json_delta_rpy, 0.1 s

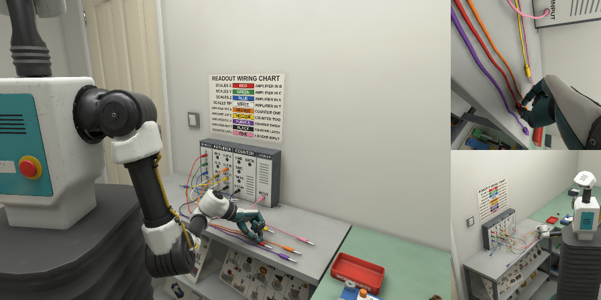R 325 -461 20, -34 -59 -73, 86 -51 2, 0, tips 13 39 122, 16 57 124, 7 43 73, -10 40 65, -21 39 59. Base. Camera -527 -467 595, 95 14 -28, 14 -99 -2

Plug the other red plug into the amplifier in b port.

{"arm": {"position": {"x": 0.1, "y": -0.1, "z": -2.4}, "grip": 0.02, "thumb": {"thumb_x": 0.0, "thumb_y": -6.7, "thumb_z": 1.6}, "index": {"index_x": -0.1, "index_y": 3.7, "index_z": 1.9}, "middle": {"middle_x": 0.0, "middle_y": 0.0, "middle_z": 3.4}, "ring": {"ring_x": 0.0, "ring_y": 0.0, "ring_z": 3.4}, "little": {"little_x": -0.9, "little_y": 0.0, "little_z": 3.3}}}
